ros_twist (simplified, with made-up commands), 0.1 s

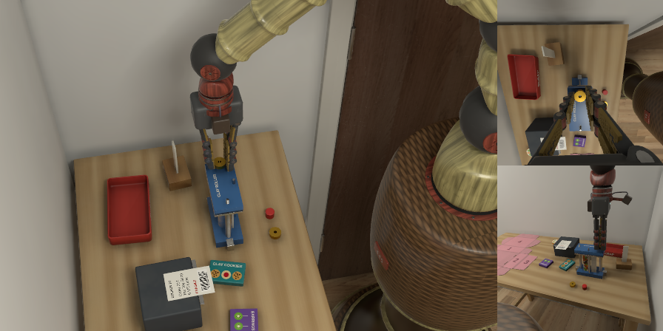R 484 -221 165, -1 1 -100, -99 11 1, 23. Camera 749 713 1359, -21 -59 -78, -95 32 0

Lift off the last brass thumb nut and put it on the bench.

twist: {linear: {x: -0.001, y: -0.001, z: 0.009}, angular: {x: -0.01, y: -0.08, z: 2.14}}
gripper: {position: 0.016}
